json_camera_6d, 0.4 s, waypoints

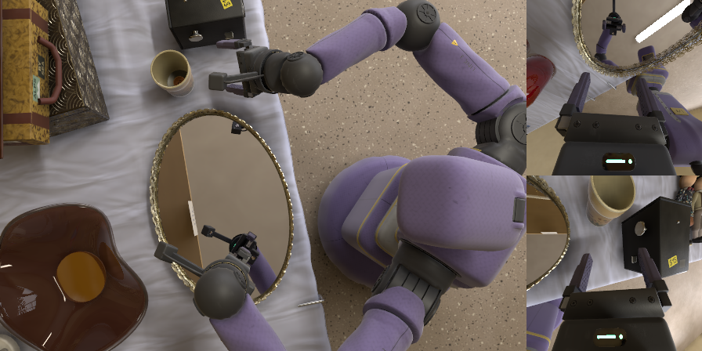R -61 -192 864, -67 -23 71, -17 -88 -44, 68. L -53 158 794, 1 5 100, 56 -83 4, 68. Camera 968, -1 -5 -100
{"right": {"position": [-0.061, -0.192, 0.864], "rotation": [-0.726, 0.413, -0.550, -0.169, -0.882, -0.440], "gripper": 0.068}, "left": {"position": [-0.053, 0.158, 0.794], "rotation": [-0.829, -0.558, 0.037, 0.559, -0.828, 0.039], "gripper": 0.068}}

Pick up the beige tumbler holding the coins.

{"right": {"position": [-0.095, -0.181, 0.858], "rotation": [-0.554, -0.005, -0.832, 0.207, -0.969, -0.132], "gripper": 0.068}, "left": {"position": [-0.053, 0.158, 0.795], "rotation": [-0.829, -0.558, 0.036, 0.559, -0.828, 0.039], "gripper": 0.068}}
